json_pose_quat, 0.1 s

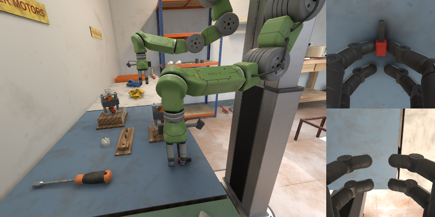R 453 -284 981, 0 0 -100, 1 -100 0, 18, tips 18 -17 131, 18 17 130, -18 17 131, -18 -17 131. L 365 248 835, 0 0 -100, 7 100 0, 12, tips 18 14 147, 18 -14 147, -18 -13 147, -18 13 147. Base. Camera 433 631 1174, -9 -92 -37, -99 12 -6
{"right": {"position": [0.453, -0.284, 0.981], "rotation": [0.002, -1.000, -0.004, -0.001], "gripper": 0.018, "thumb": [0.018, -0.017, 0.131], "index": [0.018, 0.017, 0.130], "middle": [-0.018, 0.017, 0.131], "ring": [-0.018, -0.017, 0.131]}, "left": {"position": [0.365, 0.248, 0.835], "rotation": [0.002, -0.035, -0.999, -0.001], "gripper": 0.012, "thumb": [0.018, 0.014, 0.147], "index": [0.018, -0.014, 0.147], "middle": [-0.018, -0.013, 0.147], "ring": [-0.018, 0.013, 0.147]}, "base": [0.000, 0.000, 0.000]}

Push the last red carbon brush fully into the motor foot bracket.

{"right": {"index": [0.018, 0.018, 0.130], "ring": [-0.018, -0.017, 0.130]}, "left": {"gripper": 0.010, "thumb": [0.018, 0.015, 0.147], "index": [0.018, -0.014, 0.146], "middle": [-0.018, -0.008, 0.147], "ring": [-0.018, 0.008, 0.147]}}
